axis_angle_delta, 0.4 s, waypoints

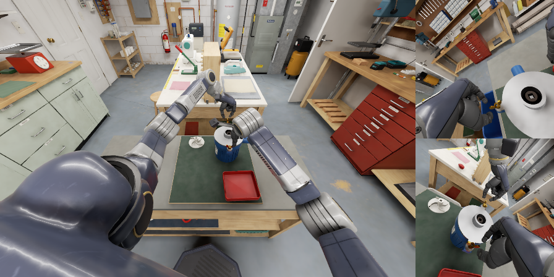R 530 165 220, 0 0 -100, 93 36 0, 7, tips 15 31 124, 15 62 125, 6 44 74, -10 40 66, -21 39 60. L 690 277 220, 0 0 -100, -70 71 0, 11, tips 15 -28 124, 15 -64 125, 6 -44 74, -10 -40 66, -21 -39 60. Base. Head 31 46. Camera 104 44 686, 59 36 -72, 52 -85 0

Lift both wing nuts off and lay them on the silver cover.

right position: 0.0 0.0 0.0; gripper: 0.9; thumb: 0.0 -0.1 0.0; index: 0.0 0.2 0.0; middle: 0.0 0.0 0.0; ring: 0.0 0.0 0.0; little: 0.0 0.0 0.0
left position: 0.3 -0.4 0.1; rotation: 0.03 -0.05 -1.00 3.2; gripper: 0.2; thumb: 0.1 -0.2 0.0; index: 0.0 0.0 0.0; middle: 0.0 0.0 0.0; ring: 0.0 0.0 0.0; little: 0.0 0.0 0.0
base: 0.0 0.0 0.0
